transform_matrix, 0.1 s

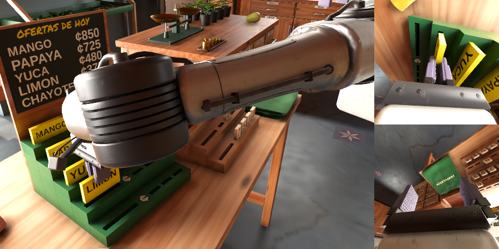R 359 -269 428, 0 0 -100, 0 100 0, 94. L 380 549 127, 0 0 -100, 97 24 0, 9. Camera -179 747 573, 68 -54 -49, -62 -78 1
right matrix: -1.000 0.000 0.000 0.359 0.000 1.000 0.000 -0.269 0.000 0.000 -1.000 0.428; gripper: 0.094
left matrix: -0.243 0.970 0.001 0.380 0.970 0.243 -0.003 0.549 -0.003 0.001 -1.000 0.127; gripper: 0.009

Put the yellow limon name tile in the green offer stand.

right matrix: -1.000 0.001 0.000 0.359 0.001 1.000 0.000 -0.269 0.000 0.000 -1.000 0.429
left matrix: -0.243 0.970 0.002 0.379 0.970 0.243 -0.001 0.549 -0.001 0.002 -1.000 0.123; gripper: 0.000
